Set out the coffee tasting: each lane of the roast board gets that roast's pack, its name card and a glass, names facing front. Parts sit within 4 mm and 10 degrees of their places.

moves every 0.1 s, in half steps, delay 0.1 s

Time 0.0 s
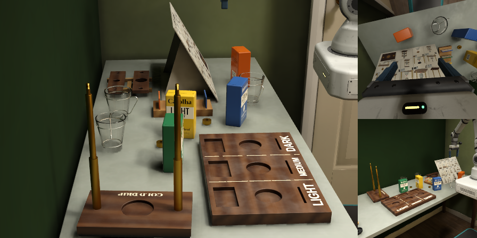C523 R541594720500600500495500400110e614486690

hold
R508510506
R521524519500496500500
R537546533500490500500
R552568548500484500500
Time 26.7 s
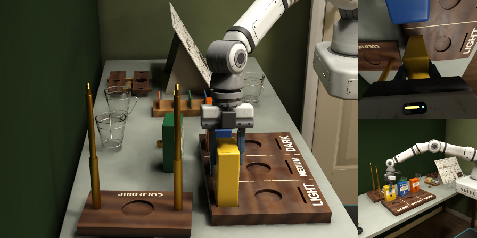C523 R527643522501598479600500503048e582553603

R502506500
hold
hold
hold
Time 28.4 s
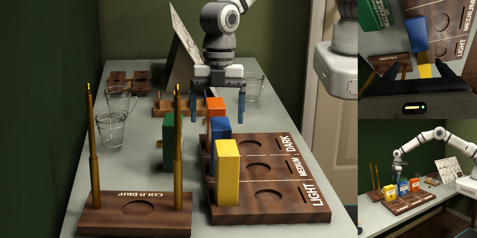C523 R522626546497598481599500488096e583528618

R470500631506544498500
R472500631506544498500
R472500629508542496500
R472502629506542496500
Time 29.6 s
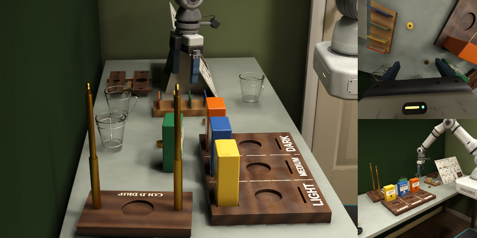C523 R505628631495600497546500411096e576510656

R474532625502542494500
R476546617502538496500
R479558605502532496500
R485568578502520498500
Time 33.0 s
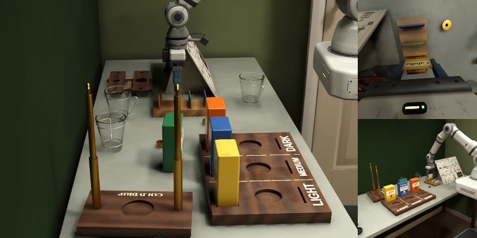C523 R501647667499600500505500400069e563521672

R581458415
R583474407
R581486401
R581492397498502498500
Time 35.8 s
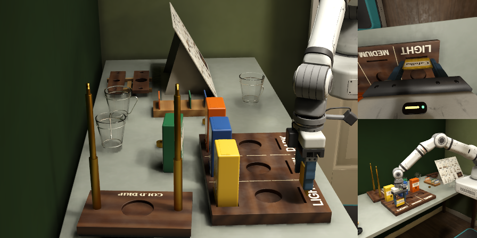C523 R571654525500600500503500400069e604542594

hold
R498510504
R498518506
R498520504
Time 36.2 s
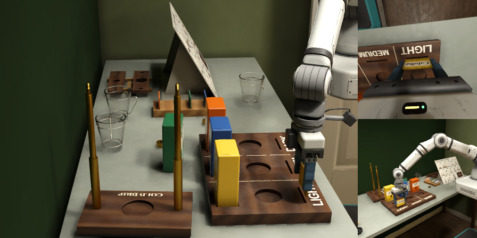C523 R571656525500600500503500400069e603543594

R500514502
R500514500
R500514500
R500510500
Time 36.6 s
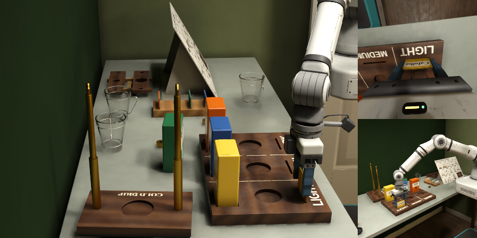C523 R571659525500600500503500400069e603545594

hold
hold
R500504500
R500508500500500500521
hold
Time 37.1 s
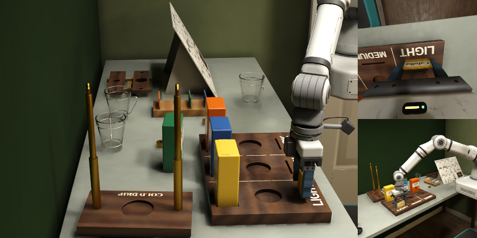C523 R571660525500600500503500400069e603546593

hold
hold
hold
hold
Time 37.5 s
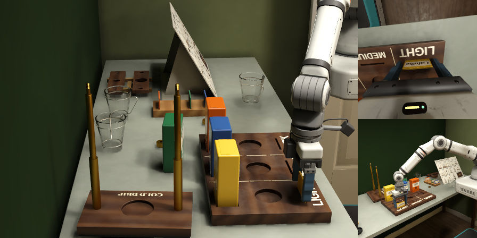C523 R571661525500600500503500400087e602546593

R500496500
R500476500
R500452502
R498422504
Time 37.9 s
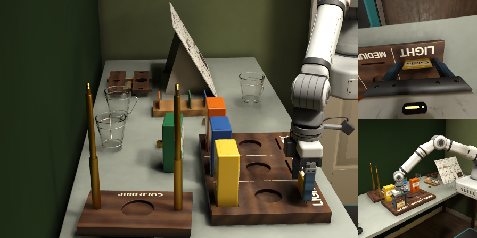C523 R571659525500600500503500400090e603545594

R494404512500500500506
R479404537
R462418567
R445438590
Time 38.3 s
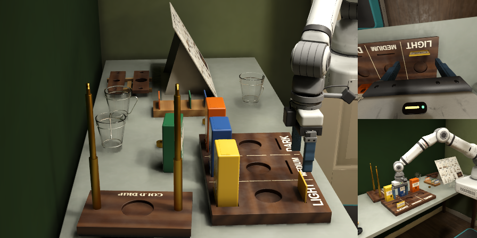C523 R569641529499600499503499400096e604532600

R439454602
R434468608
R434476610
R434484612502500500500
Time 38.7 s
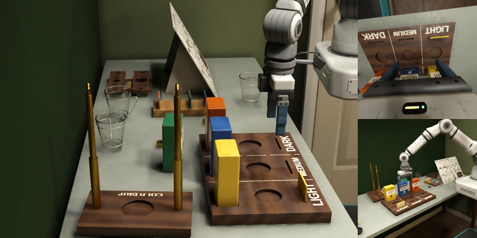C523 R556630550500600499503499400096e599518614

R434488612
R432492612
R432494612
R432496610
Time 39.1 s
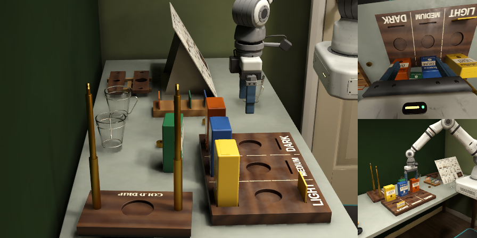C523 R542627575500600499503499400096e593510628

R434498612502498500500
R434500612
R434502612
R432504610
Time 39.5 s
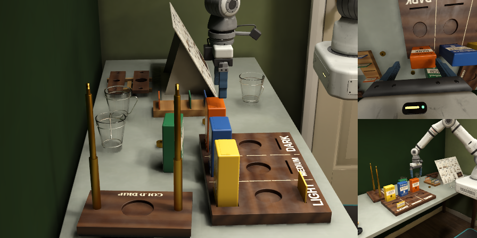C523 R527626599500600500504500400096e586508640

R432506612
R432508612
R432510612
R434514610
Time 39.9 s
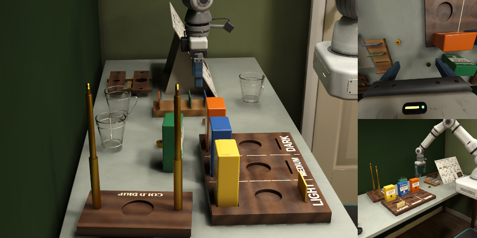C523 R513628624500600500504500400096e579509652

R434518610
R434524608
R434530608
R439544602502498502500
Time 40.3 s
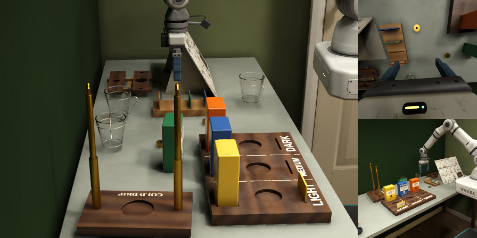C523 R498632648500600500504500400096e569514663

R445556592
R460568567
R475570541
R489558518
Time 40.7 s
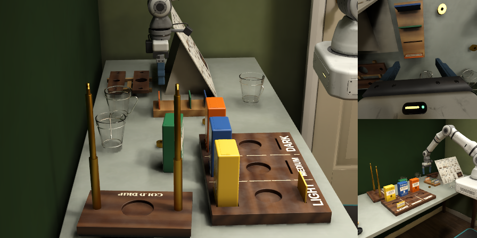C523 R487644667500600500505500400096e559526672

R496540504500500500500
R500522500
hold
hold
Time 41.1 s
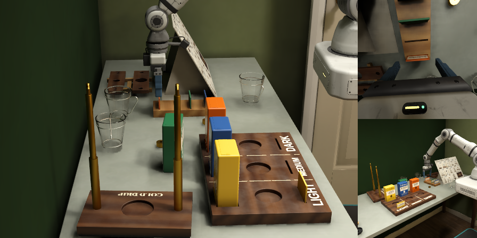C523 R485653670500600500505500400096e555532673

hold
hold
R500522500
R502544500
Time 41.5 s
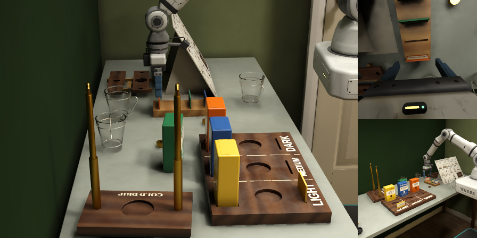C523 R485654670500600500505500400096e555532673

R502550500
R500540500500500500492
R500522500
hold
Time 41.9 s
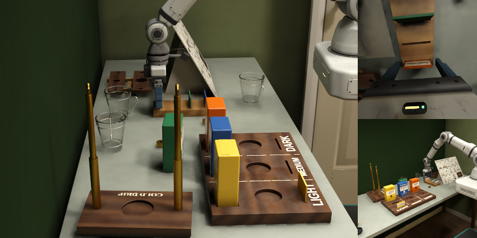C523 R485663670500600500505500400096e552538673

hold
R502498500500500502492
hold
R500500500500500500492
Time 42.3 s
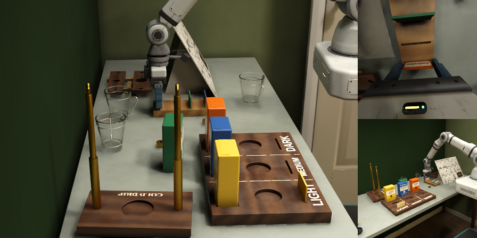C523 R486663670500600500505500400080e552538673

hold
R500500500500500500492
hold
hold
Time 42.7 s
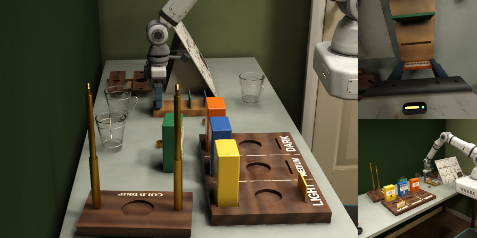C523 R485664670500600500505500400069e551539673

hold
R500494500500500500492
R502476500
R504456496
R519440485
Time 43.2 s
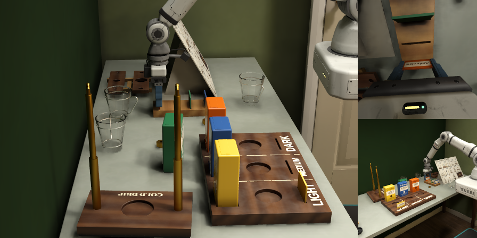C523 R485662670500600500505500400069e552537673

R535436467
R562446444
R582462425500500498500
R593476415
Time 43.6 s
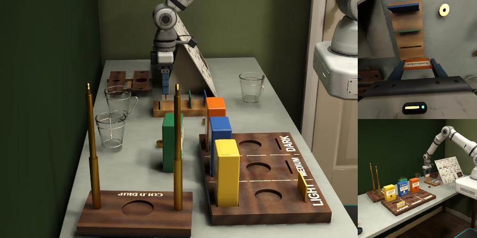C523 R493649663499600500505500400069e560525669

R595486413
R597492413
R597496413
R595500411498502498500
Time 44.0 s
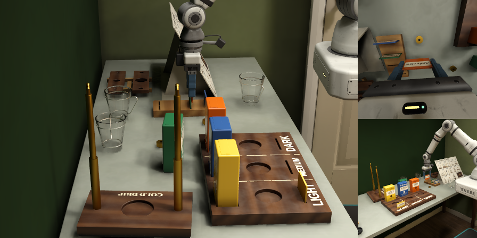C523 R513645644500600500505500400069e571514659

R595502411
R595502413
R597504413500500500500
R597506413
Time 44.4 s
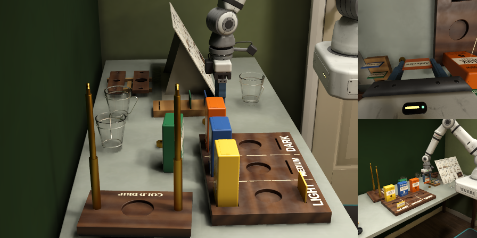C523 R534645625500600500504500400069e580509648

R597508413
R593510415
R589514417498502498500
R576518428
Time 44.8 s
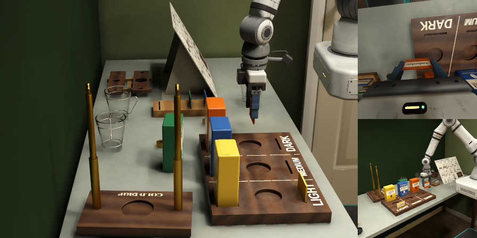C523 R555647606499600501504501400069e591507635

R560522444
R535526467
R515526482
R504516494
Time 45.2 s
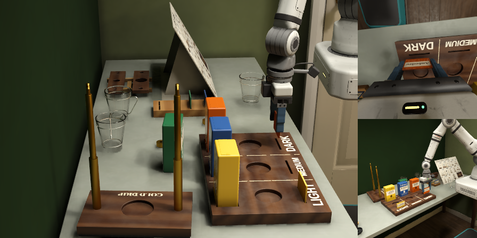C523 R568652594500600500503500400069e596510626

hold
hold
hold
hold
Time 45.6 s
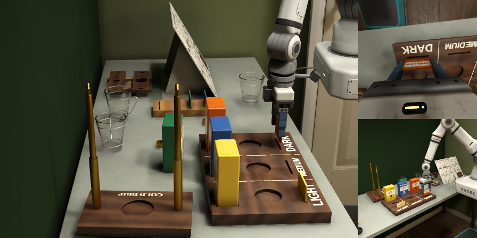C523 R569654593500600500503500400069e595511624

R502510498
R502520498
R502522498
R500516500
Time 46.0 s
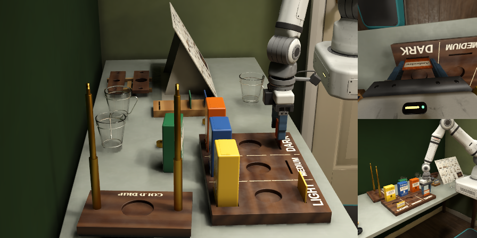C523 R569657593500600500503500400069e595513623

R500514500
R500514500
hold
hold
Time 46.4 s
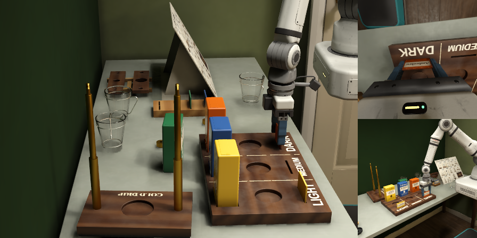C523 R569660593500600500503500400069e593515621

hold
hold
R500506500
R500510500500500502521
hold
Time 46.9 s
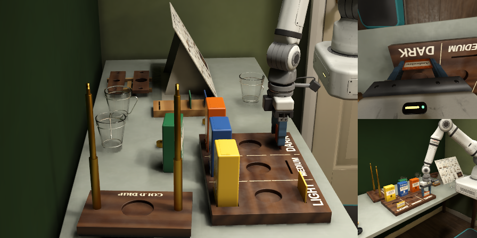C523 R569661593500600500503500400069e593516621

R500502500500500500500
hold
R500500500
hold
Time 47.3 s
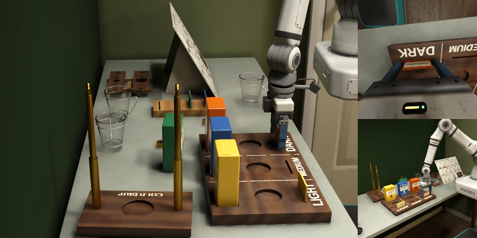C523 R569661593500600500503500400090e593516620

R502494500
R500476500
R500458502
R500448504
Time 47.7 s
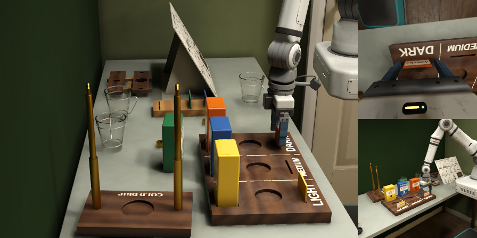C523 R569658593500600500503500400090e594515622

R496450510500500500506
R479462533
R464474561
R449482586
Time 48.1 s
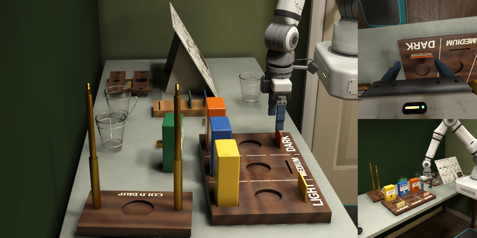C523 R566648598500600500503500400096e597508629

R439488602
R434496612
R432498612502498500500
R434500612
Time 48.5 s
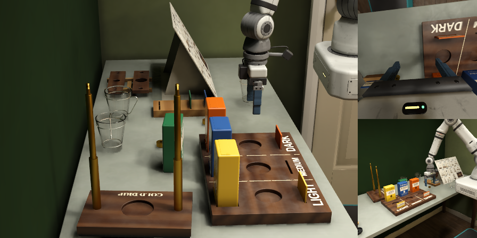C523 R553646620500600499504499400096e590504642

R434502612
R434504614
R432506612
R434508610502498502500
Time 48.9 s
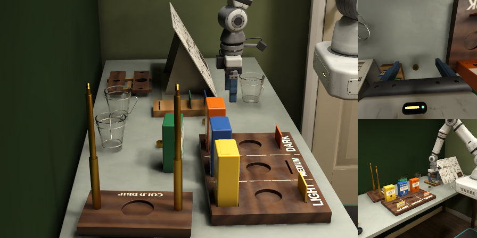C523 R539647644501600499504499400096e581505656

R437512606
R445514594
R453518577
R468520551
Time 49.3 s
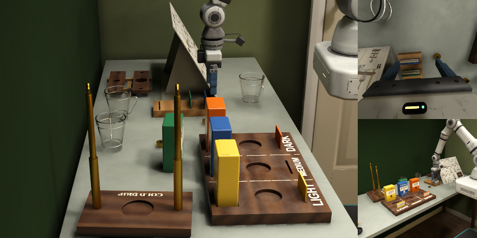C523 R526649666500600500505500400096e574509670

R483522529
R492514512
hold
hold
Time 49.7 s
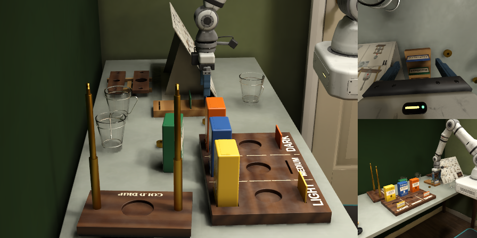C523 R523653672500600500505500400096e569513674

hold
hold
R502522500
R502544498
R500548498
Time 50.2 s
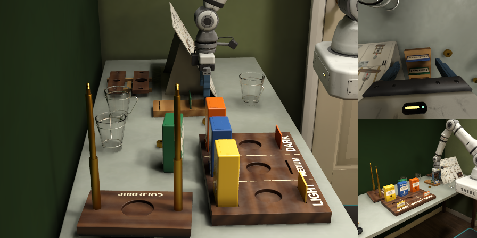C523 R523655671500600500505500400096e568514674

R500538498500500500492
R502520500
R500506500
R500500500500500500492
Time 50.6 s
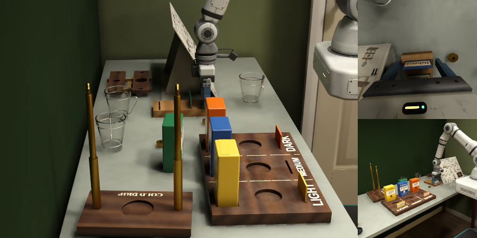C523 R523663671500600500505500400091e563520673

hold
R502500500500500500492
hold
R500498500500500500492
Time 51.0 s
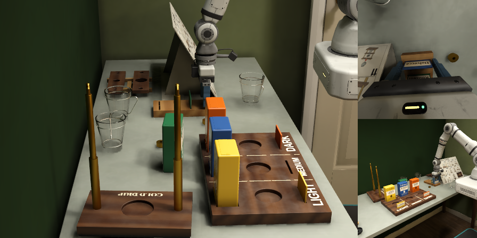C523 R523663671500600500505500400075e563520673

hold
R500500500500500500492
hold
R500500500500500500492
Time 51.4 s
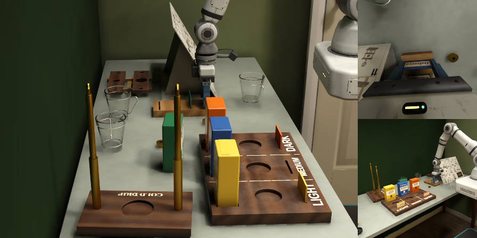C523 R523663671500600500505500400069e563520673

R500496500
R500478500
R502456498
R509442482
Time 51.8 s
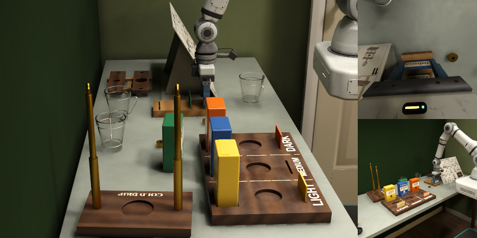C523 R523661671500600500505500400069e564518673

R517440459
R530450427
R543462403
R548476389
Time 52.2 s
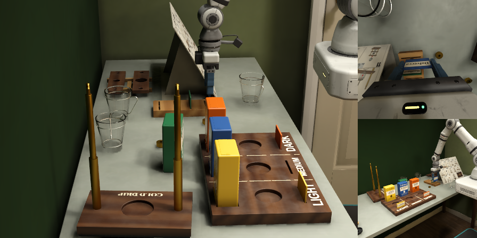C523 R527649662500600500505500400069e573509668

R548484385
R550492386498502500500
R550496386
R550498384
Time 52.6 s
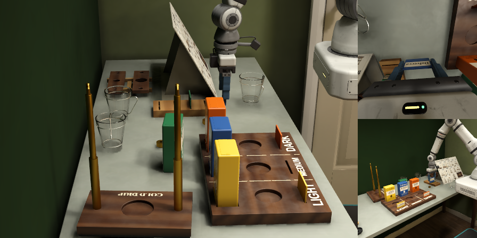C523 R537645638499600501505501400069e581506655

R548500383
R550502384
R550502384
R550504384
